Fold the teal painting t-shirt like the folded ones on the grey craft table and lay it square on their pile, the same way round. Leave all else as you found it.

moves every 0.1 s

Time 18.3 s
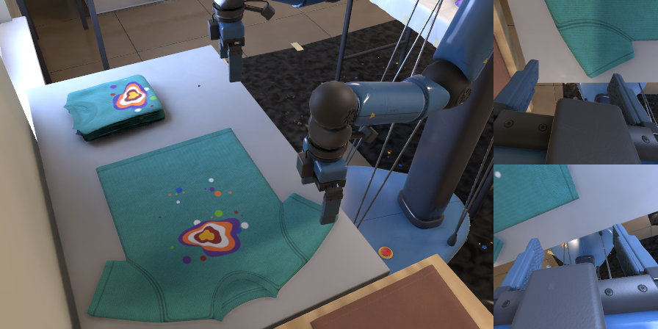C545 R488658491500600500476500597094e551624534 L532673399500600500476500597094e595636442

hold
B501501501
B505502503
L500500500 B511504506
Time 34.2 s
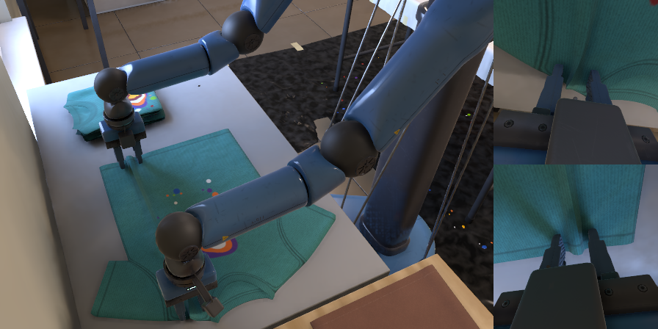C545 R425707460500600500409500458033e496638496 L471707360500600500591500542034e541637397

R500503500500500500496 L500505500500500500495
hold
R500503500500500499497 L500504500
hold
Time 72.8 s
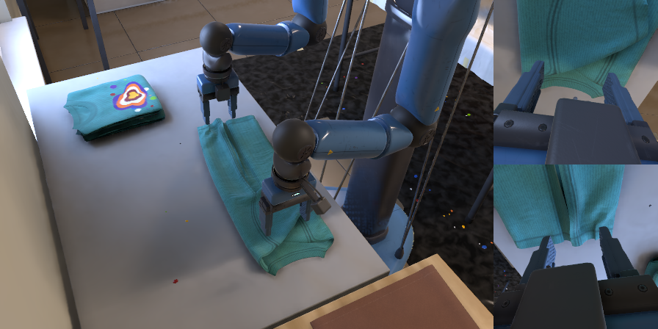C545 R480697491499600500407499464060e540659540 L518695402500600500591500542080e584659440

R512500492 L512500492 B508487500
R512500493 L512500492 B508487500
R512499493 L512500492 B507488501
R511499493 L510500493 B506489501
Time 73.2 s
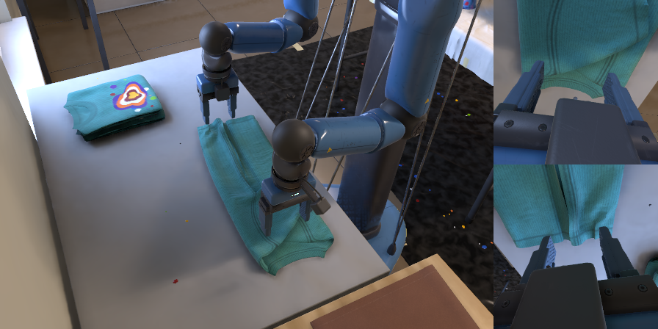C545 R480697491499600500407499464060e535659546 L517695402500600500591500542080e581659445

R510500493 L509499494 B506490500
R509500494 L509499494 B506491500
R507500495 L508500495 B505492500
R506500496 L507500496 B504493500
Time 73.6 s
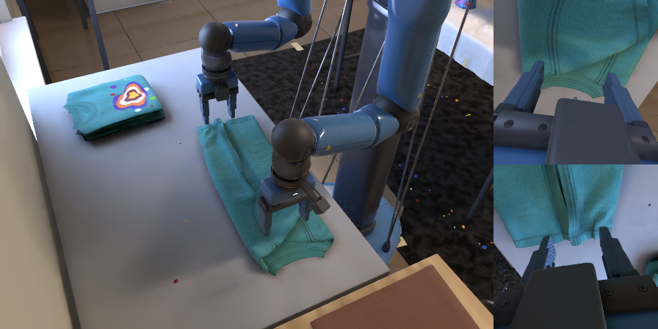C545 R479697491499600500407499464060e531659549 L517695402500600500591500542080e577659449

R506500497 L505500497 B503494500
R504499497 L504500497 B502496500
R503499498 L503500498 B501497500
hold
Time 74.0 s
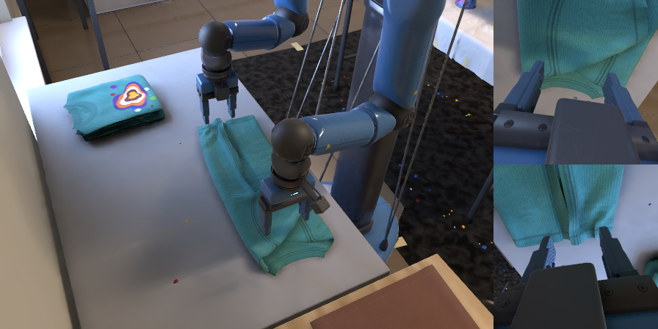C545 R480697492499600500407499464060e529659551 L517695402500600500591500542080e576659452

hold
hold
R500504500 L500505499
R500508500 L500510497
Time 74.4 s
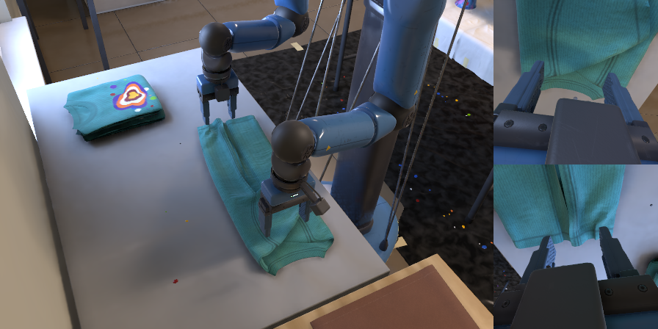C545 R480698492499600500407499464060e529658552 L517696402500600500591500542080e576659452

R500509499500501500500 L500511497
R500508499 L500511497
R501508500500501500500 L501511497
R500509500 L501511497
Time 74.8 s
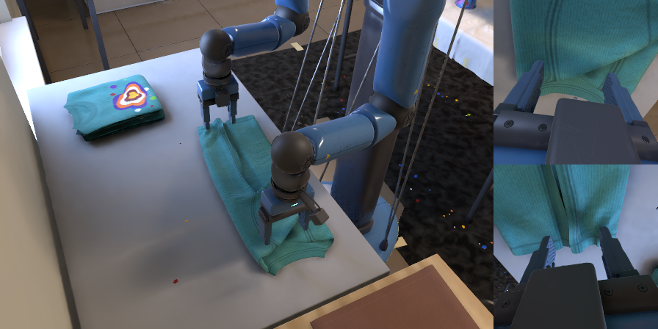C545 R480702491499600500406499465060e529658552 L517701401500600500591500542080e576659452

R500509499500501499500 L500511497
R500508499 L500510497
R500504500 L500506498
hold
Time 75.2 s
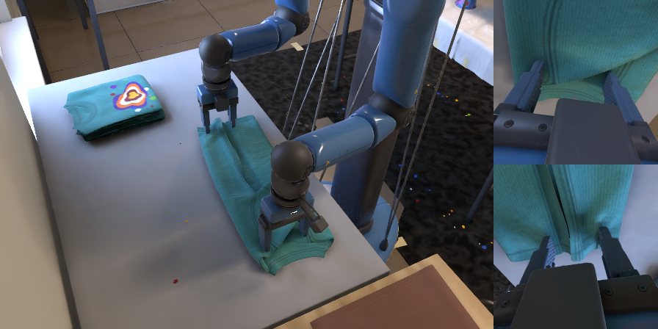C545 R480705491500600500406500466060e529658552 L517705400500600500591500542080e576659452

R500500500
hold
hold
L500501500
R500501500 L500502500
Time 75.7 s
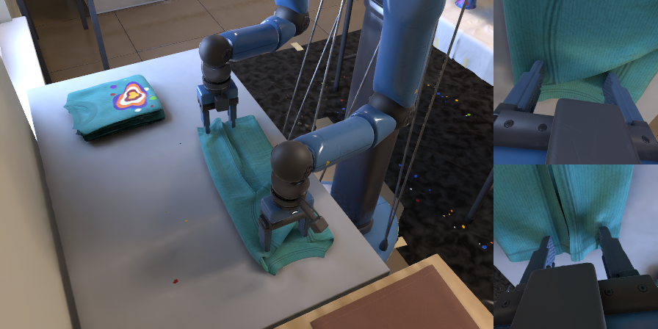C545 R480705491500600500406500466060e529658552 L517705400500600500591500542080e576659452

L500502500
L500502500
L500503500
R500501500 L500503500
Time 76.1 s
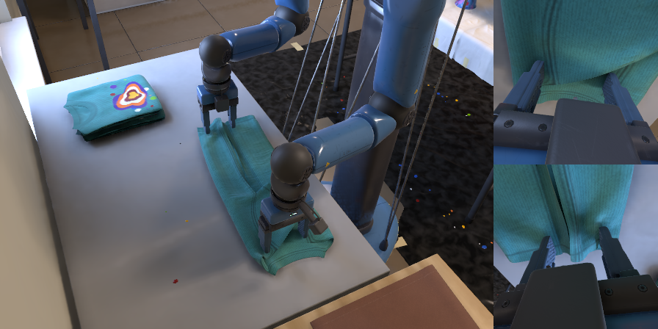C545 R480705491500600500406500466060e529658552 L517706400500600500591500542080e576659452

L500503500
L500503500
R500500500 L500503500
R500501500500500501504
R500499500
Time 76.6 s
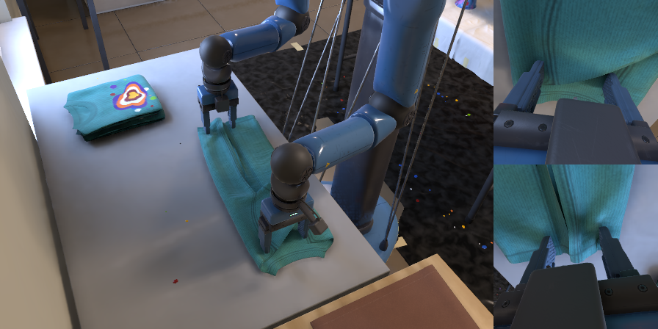C545 R480706491500600500406500466060e530658552 L517707400500600500591500542080e576658452

R500498499500500500508
R498500499
R496501498500499500503 L500502500
R495501498500498500500
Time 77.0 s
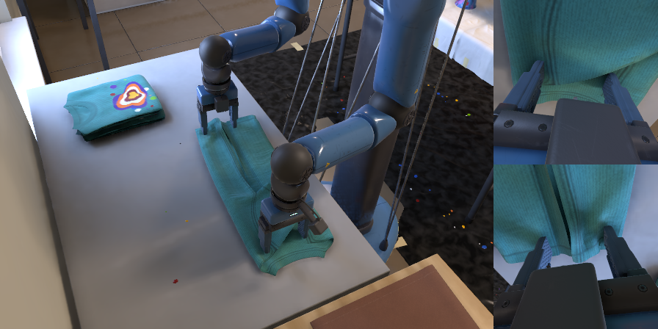C545 R479706491499600500406499465071e529658552 L517707400500600500591500542080e576659452

R494501498500498500504 L500503500
R495501498
R495501497500499500504 L500502500500500500504
R495501497500499500500 L500500500
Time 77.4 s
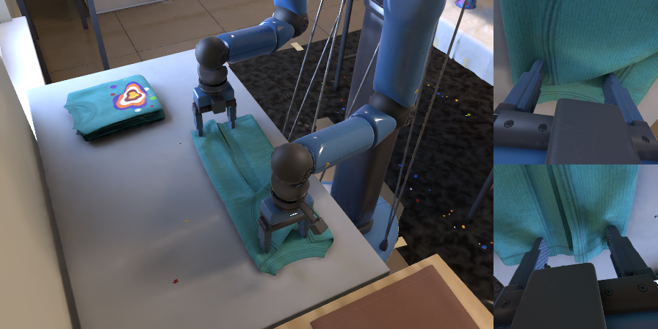C545 R477706490500600500407500463079e528659550 L517707400500600500591500542080e576659453

R495501498500499500504 L500498500
R495501498500498500500 L500500500
R495501498500498500504 L500502500500500500504
R495501499 L500503500
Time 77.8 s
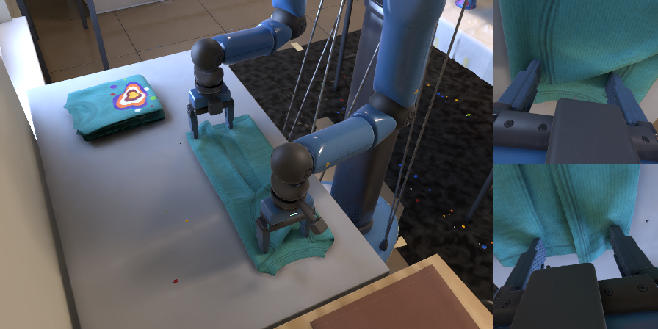C545 R474706489500600500408500461087e527659548 L517706400500600500591500542088e576659453

R495501499500499500504 L500503500
R495501498500498500500 L500503500
R495501497
R495501498500499500500
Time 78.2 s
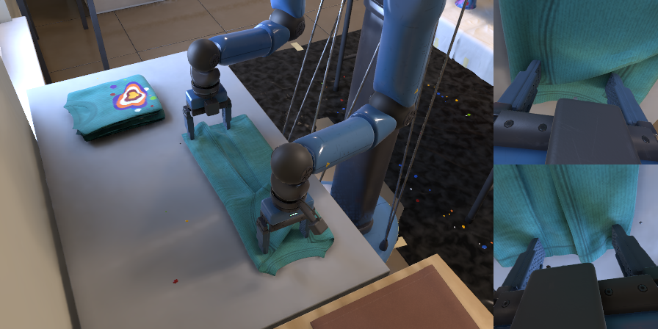C545 R472706488500600500409500459091e526659547 L517707400500600500591500542088e576658453

R495501498500499500500
hold
hold
R499502500
hold
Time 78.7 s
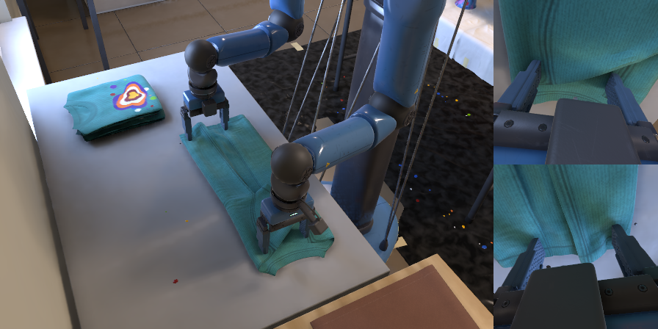C545 R471706488500600500409500458091e525659546 L517707400500600500591500542088e576659452

hold
R499501499500499500500
R495501497500498500500 L502503501500498500500
R490502495500496500500 L503502501500496500500
R486501492500494500500 L505502502500494499500
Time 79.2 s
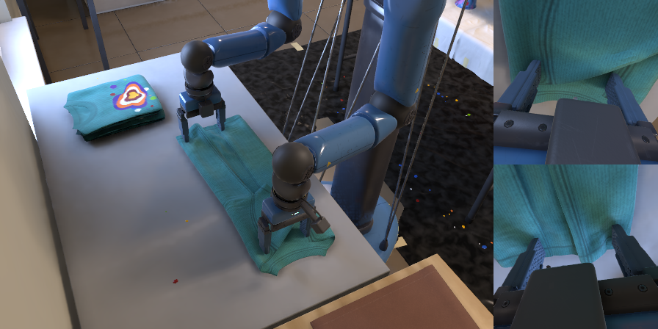C545 R468706486500600500411500454091e523659544 L518707400500600500589500546088e577658453

R483501489500492500500 L506503503500492499500
R481501488500492500500 L506503503501492500500
R481501488500492500500 L506502504501492500500
R482501488500492500500 L506503504500491499500
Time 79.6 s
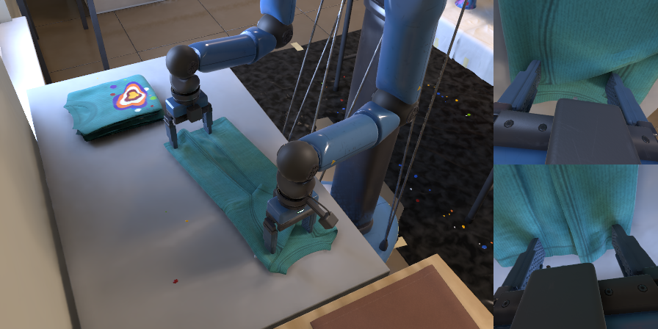C545 R461706482500600500417500445091e517659538 L520707401500600500584500555088e578658455

R482501488500492501500 L506503505500491499500
R482501487500492501500 L506502506500492500500
R482501487500492500500 L505503506500492500500
R482501487500492500500 L504503507501492499500
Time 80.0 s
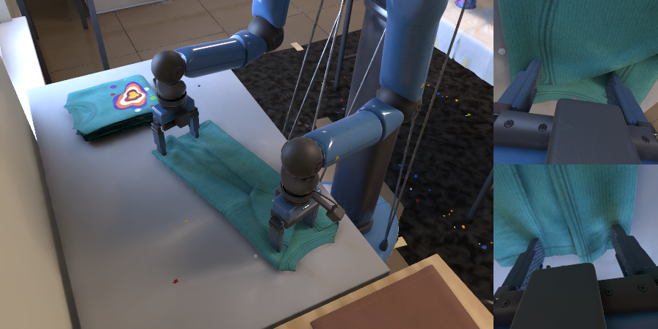C545 R452706476500600500425500434091e510658532 L522707403500600500575500566088e581657457

R483501486500492500500 L504502508501492499500
R484501486500492500500 L504502509500492500500
R484501487500492500500 L504503509500491500500
R485501487500492500500 L504503509500491500500
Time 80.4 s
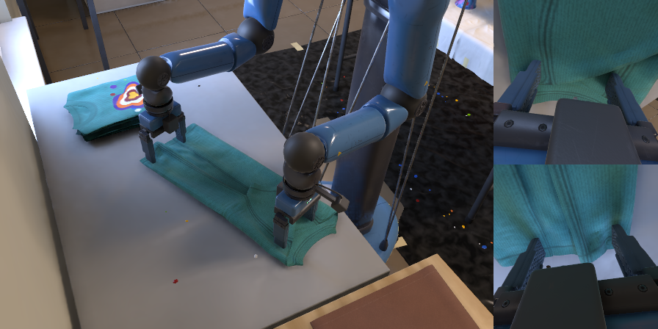C545 R445706470500600500434500425091e504656525 L524707407500600500566500575088e584657459

R485501487500492500500 L503502510501492500500
R485501486500492500500 L502502510501492500500
R485501486500492500500 L502503511500492499500
R486501487500492500500 L502503512500492499500
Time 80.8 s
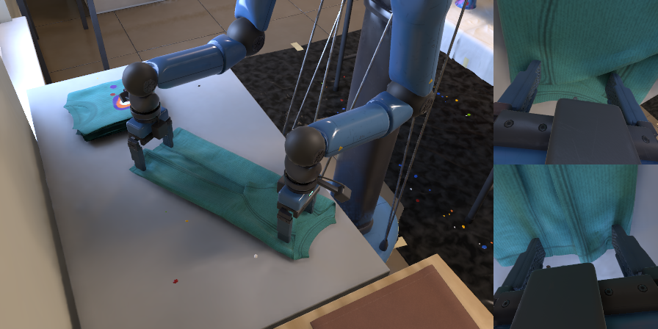C545 R439706464500600501444501417091e497654519 L525707411500600500557500582088e587656460

R486501487499492500500 L501502512501492500500
R487501487499492501500 L501502513501492500500
R487501487500492501500 L501502513500492500500
R488501487500492500500 L501503514500492500500
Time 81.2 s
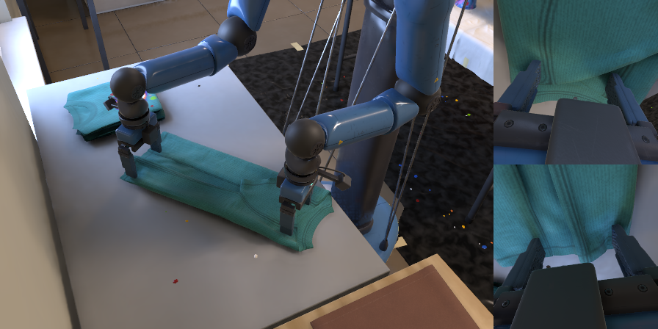C545 R433706459500600500454500411091e492650514 L525707417500600500546501589088e591655460

R489501487500492500500 L500502514501492500500
R491501489500494500500 L500502512501493500500
R493501493500496500500 L499502509500495500500
R496501497500497500500
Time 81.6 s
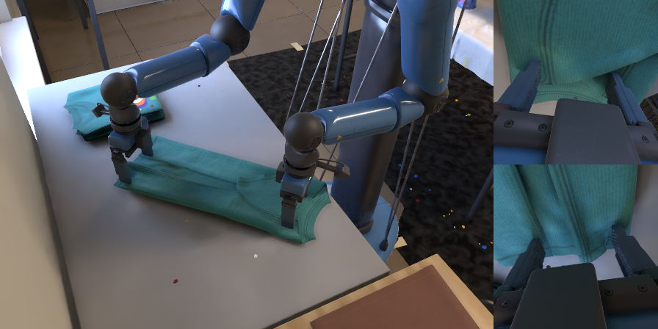C545 R430706455500600500462500407091e488647510 L525707421500600500538500592088e595654459

L500502502
hold
hold
R500501500
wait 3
R498501498 L500502503501498499500
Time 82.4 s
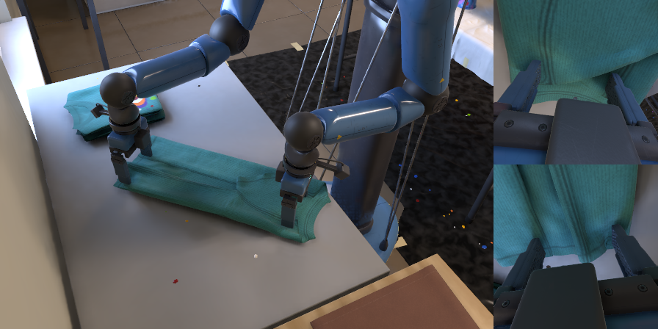C545 R430706455500600500463500407091e487647510 L525707421500600500538500593088e595654459

R496502496500498500500 L500503506501496499500
R494502493500495500500 L499503510500494500500
R492502490500494500500 L498502514500493500500
R490502489500493500500 L498502516501492499500
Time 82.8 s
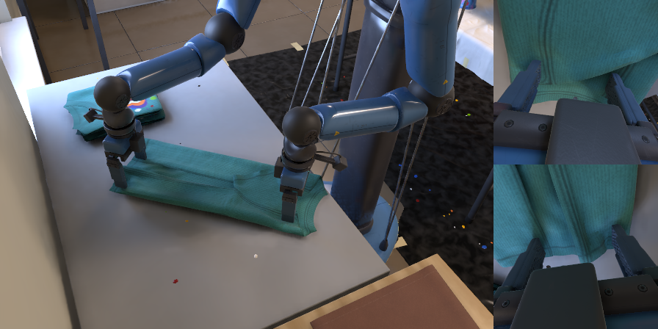C545 R427707451500600500470500405091e485644507 L524707426500600500529500596088e597653457

R490501489500492500500 L497503517501492499500
R491501489500492500500 L497503518500492500500
R492501489499492500500 L497502518500492500500
R492501490499492500500 L497502518501492500500
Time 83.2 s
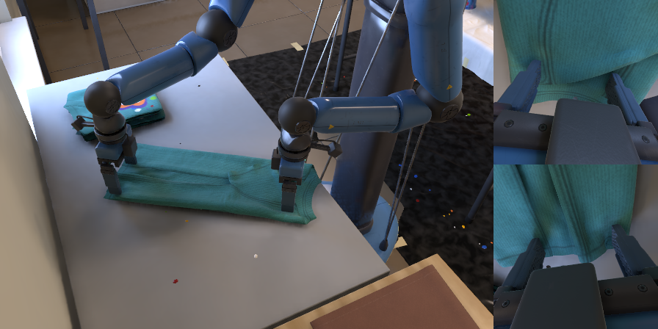C545 R423706446500600500482500402091e480640502 L523707434500600500517500599088e600653452

R493502491500492500500 L496502519501491500500
R493501491500492500500 L495502520501491500500
R494501491500492500500 L494502520501492500500
R494501491500492500500 L494502520500492500500
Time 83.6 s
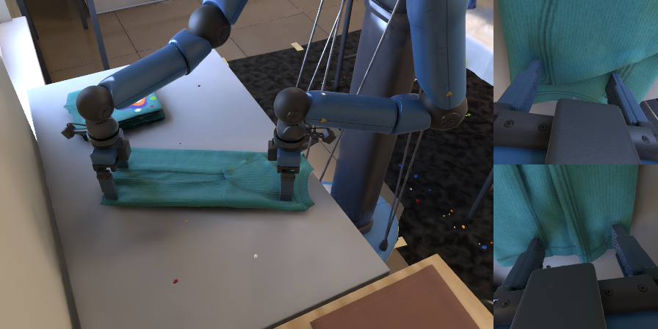C545 R420706442500600500495500400091e476635498 L521707442500600500504500600088e600653446

R494501492500492500500 L494502521500492500500
R495501492500492500500 L494502522501492500500
R496501493500492500500 L494502522501492500500
R496501494500492500500 L493502522501492499500
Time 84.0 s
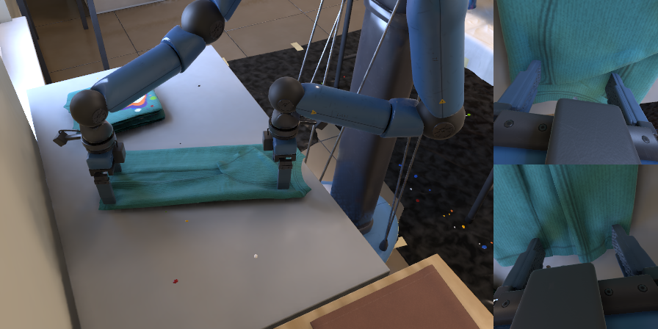C545 R418706439500600500507500400091e473630494 L518707451500600500492500600088e597654440

R497501494500492500500 L492502523501492499500
R497501494499492500500 L492502523500492500500
R498502495500492500500 L492502523500492500500
R498501496500492500500 L492502524501492500500
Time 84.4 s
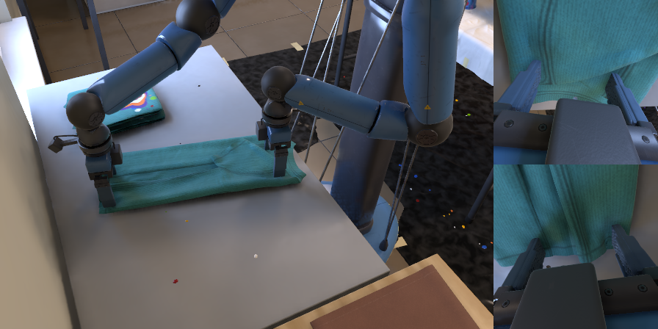C545 R417707437500600500518500402091e471626492 L515707460500600500482500598088e591656437

R499501497500492500500 L490502525501492500500
R499501498500493500500 L490502525500492500500
R500501498500493500500 L490502525500492500500
R500501498500493500500 L491502522501492499500
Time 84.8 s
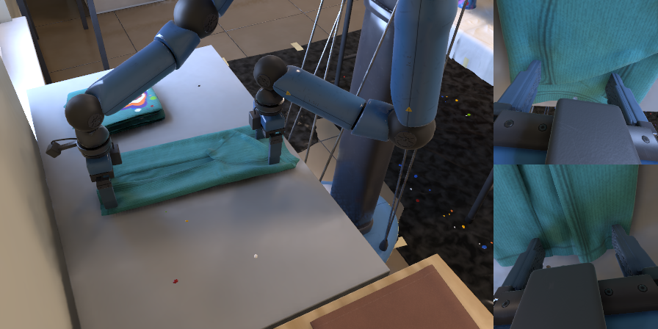C545 R416706436500600500529500404091e470624490 L511707471500600500470500595088e582658437

R500502499500494500500 L493502518501494499500
R500502500500496500500 L496502512500497500500
L498502505
hold
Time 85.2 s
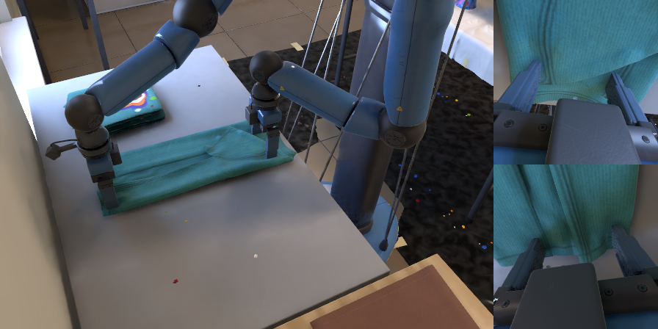C545 R416706436500600500535500406091e470623490 L509707476500600500464500593088e578658438

hold
hold
R501496501500501500500 L500496500500501500500
R501489501499502500500 L500489500500502501500
R502483501499502501500 L500483500500503502500
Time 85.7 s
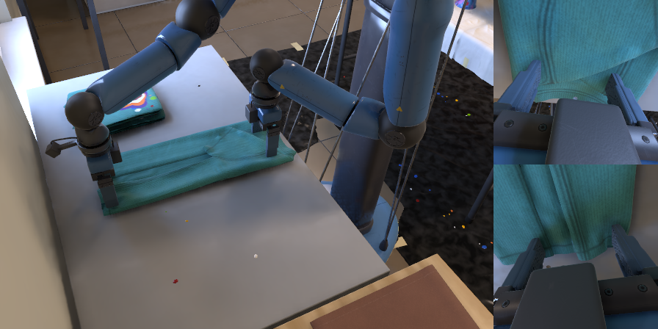C545 R417704436499600499534500406091e471626491 L509704476500600500466500594088e578659438

R504480503499503502493 L501481499499505502492
R507483504498507502500 L501484498499508502500
R510487506498511502487 L501488498499511502487
R516489512498515502500 L503492496498514501500
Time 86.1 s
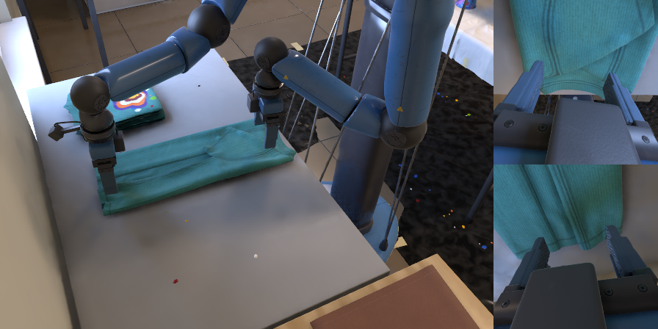C545 R420697437496600497524498403078e477635497 L509697475496600499477500597075e579658437

R524490518498517502495 L504494495497516501495
R532491524497518501500 L505494495498516502500
R537491528497519501494 L506494494498516502495
R540492531498519502500 L507495493498516501500
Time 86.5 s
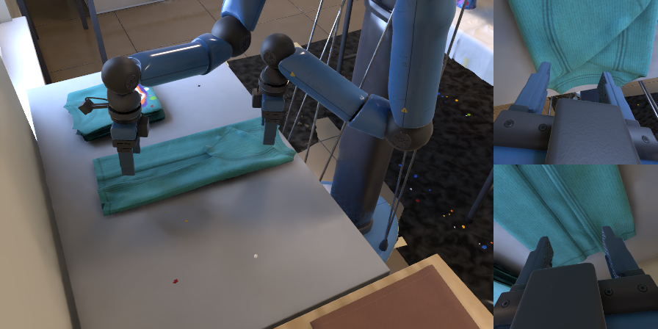C545 R430693446493600494501494400068e491648509 L511695473494600497499503600065e581658435

R543493532498518502494 L507495493498516501494
R544495532497518501500 L507496492497515501500
R544497532497519501495 L507497492497515501495
R542498531498519501500 L507497493498516501500
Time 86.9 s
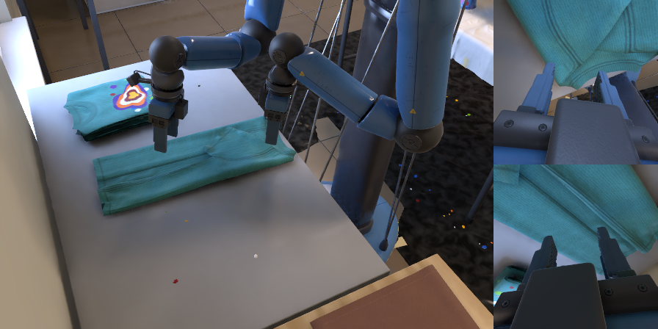C545 R452690461487599492469489405056e507657525 L514693469491599495526507596054e586657433

R539499528498518501494 L507498494498516501495
R536500525498516500500 L506499495498516502500
R534501523498515499495 L505499495498516501495
R533501521499514498500 L504500496498515500500
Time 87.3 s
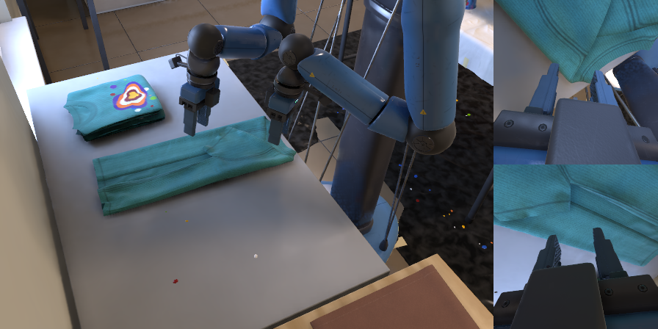C545 R468689473484598492447485417045e519659539 L517692467488599495549510587044e590655430

R533501521499514498494 L504500497498515500495
R533502521499514498500 L504501497498515499500
R533503521498514498495 L504501497498515499495
R532503521498514498500 L505502498498515499500
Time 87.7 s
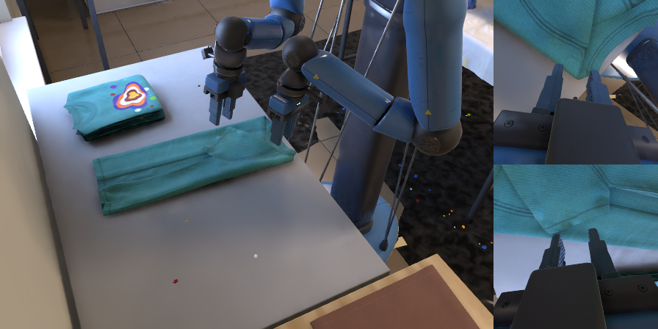C545 R481690481485599493431485429034e527658553 L519692465488599495566512574034e593654429

R532504520499514498500 L504502498498515499500
R532505519499514498500 L503502498498516499500
R531506519498514498500 L503503498498516499500
R531506519498514498500 L504504498498515500500
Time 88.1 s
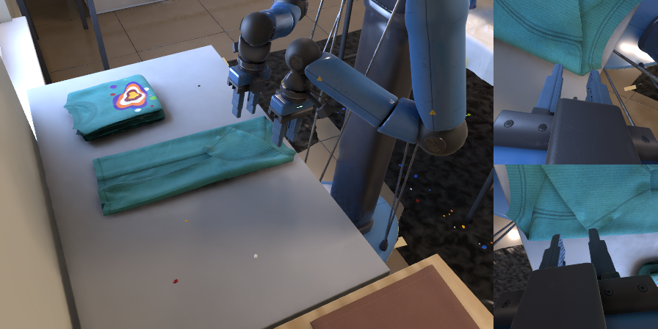C545 R496692490486599494417485446034e529655568 L520693465488599495582513556034e594653427

R530506518498514498500 L504504499498514500500
R525506514499512498500 L502503500498512499500
R519505510499508498500 L501503500499509499500
R510503506499504498500 L500502500500505500500
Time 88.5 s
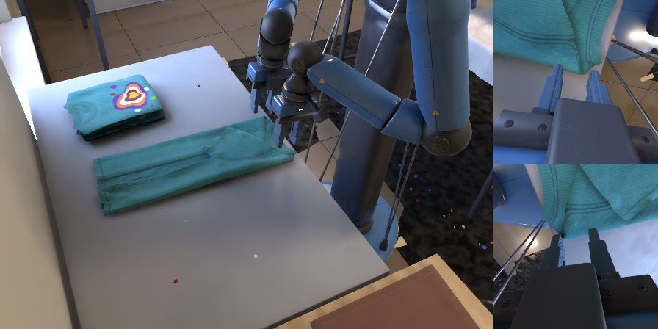C545 R509695497487599494408486464034e525651579 L522695464488599495592514537034e596653426

hold
hold
hold
R500507499501500499496 L501506499500500499496
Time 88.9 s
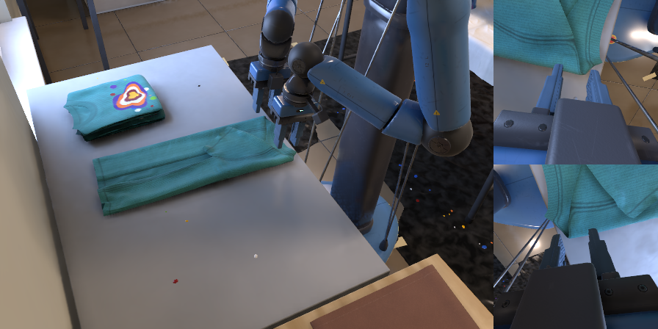C545 R509695498488599494407487465034e525651580 L522695464487599495593514535034e596653426

R500514499502500498500 L502513498501500497500
R500516500502500498500 L502515498501500497500
R500516500501500498500 L501514498501500497500
R500516499501500497500 L501514498
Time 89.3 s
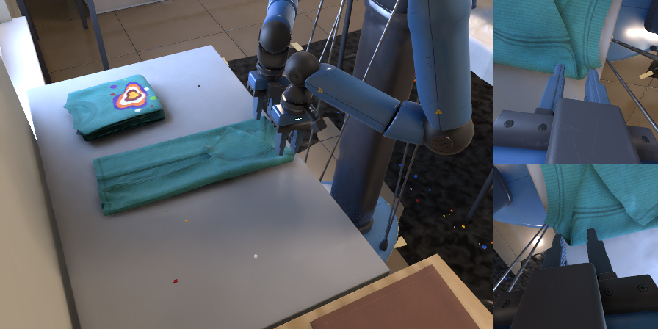C545 R509702498491600496407490465030e526651578 L522702463492600496593509535030e597653428

R500514499501500497500 L501514498501499498500
R500508500 L502509499
hold
R500500500
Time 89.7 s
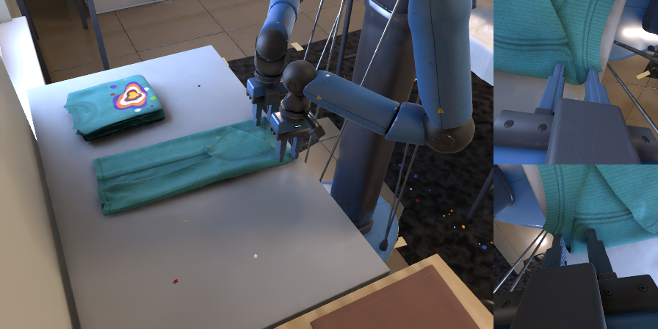C545 R509706497494600497407493465030e528652578 L523705463493600497593507536030e598653428

hold
hold
R500500500 L500501500
R500501500 L500502500
L499503500
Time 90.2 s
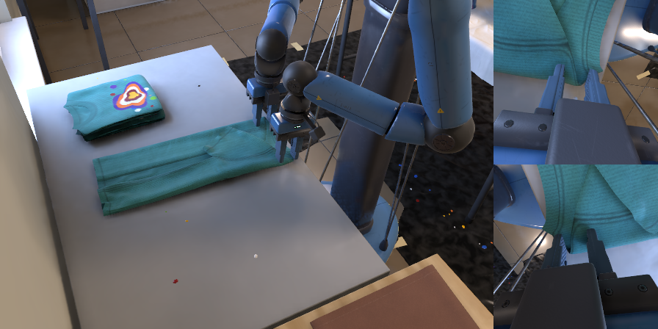C545 R509706497494600497407493465030e527652578 L523706463494600497593507536030e598653428

L499503500
R500501500 L500503500
L500503500
L500504500
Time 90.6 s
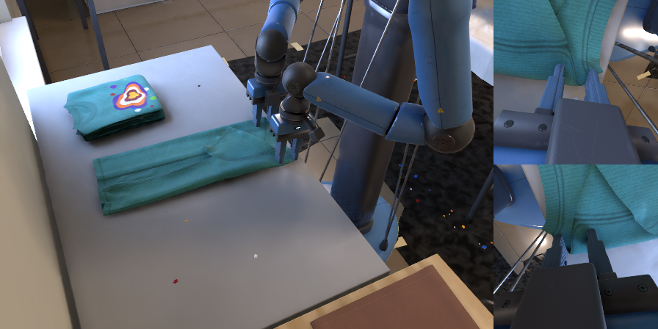C545 R509706497494600497407493465030e527652578 L523707463493600497593507536030e598653428

R500501500
hold
R500501500 L500503500
hold
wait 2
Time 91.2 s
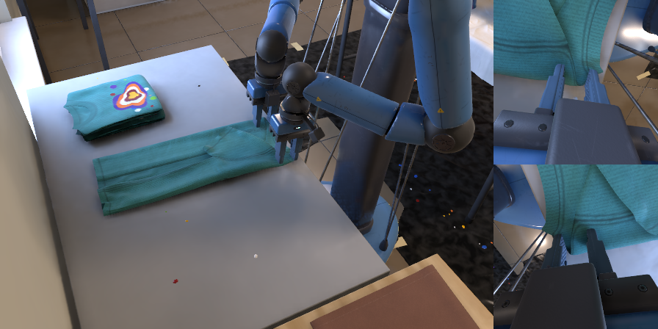C545 R509707497494600497407493465030e527652578 L523707463493600497593507536030e598653428

R500501500501500500495 L500502500500500500495
hold
R499501500 L500503500
hold
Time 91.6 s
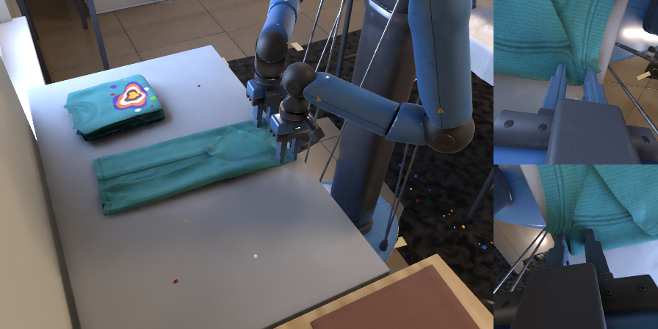C545 R509707497494600498407493465025e527652577 L523707463493600497593507536025e598653428

R500501500
hold
hold
hold
R500502500
hold
R500501500
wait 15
R500502500
hold
R500501500
hold
hold
hold
hold
hold
R500502500
hold
R500501500
hold
hold
hold
R500502500
hold
hold
R500501500
hold
hold
R500502500
hold
hold
R500501500
R500501500500500500495 L500502499500500499495
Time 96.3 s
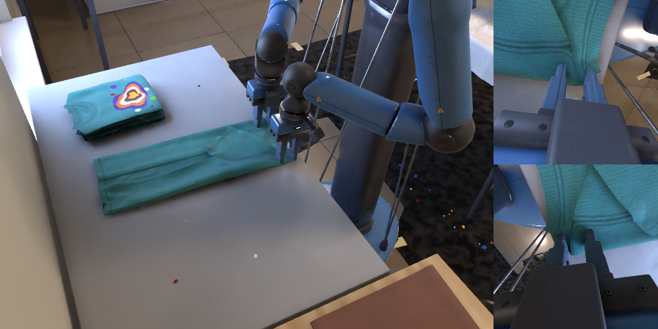C545 R509707497493600498407493465025e527652577 L523707463493600497593507536025e598653428

R500502500
L500503500
R500501500500500500497
hold
